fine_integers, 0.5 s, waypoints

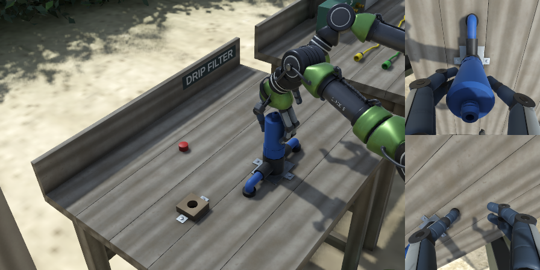R 484 -4 129, 0 0 -100, -34 -94 0, 54, tips 0 -36 146, 12 34 147, -12 35 147. L 435 196 130, 0 0 -100, 99 11 0, 48, tips 0 32 145, 12 -34 147, -12 -33 147. Camera -215 913 847, 64 -48 -60, -63 -78 -6
48395,-424,12944,30920,-5471,5,5368,0,-3620,14591,1152,3445,14653,-1151,3471,14674,43534,19606,13023,20964,23387,-18,4787,0,3176,14484,1151,-3361,14682,-1152,-3282,14660

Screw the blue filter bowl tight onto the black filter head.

48407,-405,12946,30909,-5468,10,5378,0,-3544,14499,1151,3466,14651,-1152,3495,14673,43507,19786,13053,12863,28658,-52,5539,0,3638,14481,1151,-3655,14682,-1151,-3581,14659
